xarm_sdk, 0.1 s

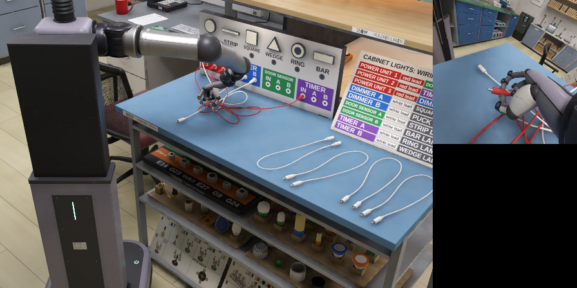R 219 -440 892, -38 21 -90, 53 85 -2, 0, tips 13 28 90, 21 46 91, 5 37 54, -8 34 49. Base. Camera -1522 -434 1796, 85 -2 -52, -2 -100 1
arm.set_servo_cartesian([219.4, -439.8, 891.6, -178.5, -25.4, 147.5])
arm.set_gripper_position(5)
arm.move_thumb(13.2, 28.4, 89.9)
arm.move_index(21.3, 46.1, 91.5)
arm.move_middle(5.4, 36.8, 54.3)
arm.move_ring(-8.2, 33.8, 49.4)
base.move(0.0, 0.0, 0.0)

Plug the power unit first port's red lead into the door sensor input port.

arm.set_servo_cartesian([232.6, -461.6, 904.5, -173.7, -21.9, 164.4])
arm.set_gripper_position(6)
arm.move_thumb(16.2, 41.0, 83.9)
arm.move_index(18.1, 35.1, 85.0)
arm.move_middle(5.4, 37.3, 53.1)
arm.move_ring(-8.2, 34.8, 47.8)
